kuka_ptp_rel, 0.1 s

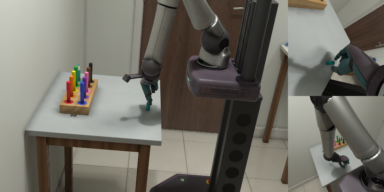R joints -33 41 -4 130 -46 43 143, 306 23 50, -23 -6 -97, 26 -97 0, 11, tips 15 28 125, 15 65 126, 6 44 74, -10 40 66, -22 40 59. Torso joints 701. Base. Camera 344 1515 790, -1 -90 -44, -100 -3 8

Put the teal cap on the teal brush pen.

PTP_REL {A1 -0.18, A2 0.66, A3 -0.22, A4 -0.11, A5 -0.23, A6 -0.52, A7 0.42}
GRIP(3.9)
SET_thumb({thumb_x 0.0, thumb_y 1.7, thumb_z 0.0})
SET_index({index_x 1.1, index_y -3.3, index_z 0.1})
